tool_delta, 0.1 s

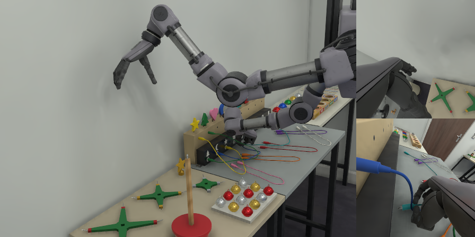R 277 790 1757, -12 97 19, 91 3 40, 0, tips 13 37 109, 21 52 110, 5 45 62, -12 43 56, -28 40 51. L -156 309 1234, 3 99 -10, 98 -1 19, 96, tips 15 12 123, 26 -105 124, 5 -106 125, -16 -106 122, -40 -102 103. Base. Camera 806, -2 34 94, 100 6 0

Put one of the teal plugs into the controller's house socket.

R505497502504510505500t503506498i500494496m500499501r500500500l500500500 L500500500 B500500500
